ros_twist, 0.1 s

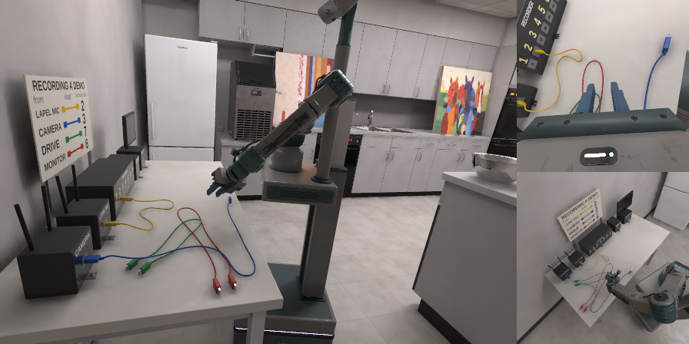R 350 314 105, 58 -40 -71, -77 -54 -33, 27. Base. Camera 212 1207 470, -2 -96 -29, -100 -1 8

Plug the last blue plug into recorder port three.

twist: {linear: {x: -0.126, y: -0.172, z: -0.006}, angular: {x: -0.33, y: 0.57, z: -0.69}}
gripper: {position: 0.027}
cmd_vel: {linear: {x: 0.000, y: 0.000}, angular: {z: 0.00}}
